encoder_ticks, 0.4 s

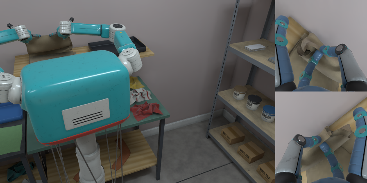R joints 90 34 -67 89 33 -80 -103, 649 -72 1340, 90 -2 -43, -43 0 -90, 0, tips 0 -9 121, 75 0 122, 0 5 119, -76 0 122. L joints 96 50 -80 94 -138 59 78, 667 143 1343, 90 -9 -43, 43 -3 90, 0, tips 0 5 120, 76 0 122, 0 -5 119, -76 0 121. Torso joints 629. Base. Camera -881 151 1858, 75 -38 -55, -45 -89 0
3074,2434,1289,3062,2419,1142,874,0,0,-9,121,75,0,122,0,5,119,-76,0,122,3137,2618,1137,3115,476,2718,2931,0,0,5,120,76,0,122,0,-5,119,-76,0,121,629,0,0,2048

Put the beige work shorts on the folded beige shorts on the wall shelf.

3053,2433,1284,3134,2427,1072,924,0,0,6,111,75,0,122,0,-13,105,-76,0,122,3118,2644,1134,3204,473,2767,2969,0,0,-7,112,76,0,122,0,15,104,-76,0,122,629,0,0,2048
